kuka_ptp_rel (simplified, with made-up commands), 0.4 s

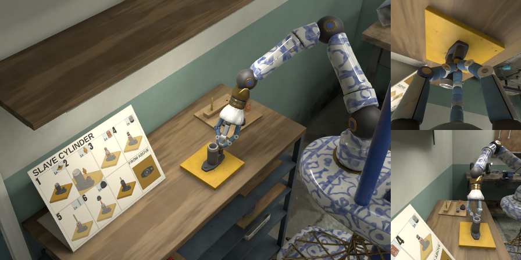R joints 28 52 68 113 143 -34 56, 443 281 86, -3 49 -87, -100 3 5, 6, tips 0 -8 146, 11 5 147, -8 9 147. Torso joints 538. Camera -470 1300 1381, 53 -52 -67, -70 -72 0

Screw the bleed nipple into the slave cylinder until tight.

PTP_REL {A1 0.11, A2 0.15, A3 0.06, A4 -0.08, A5 0.35, A6 -0.25, A7 47.64}
GRIP(0.0)
SET_index({index_x -1.8, index_y 1.6, index_z 0.0})
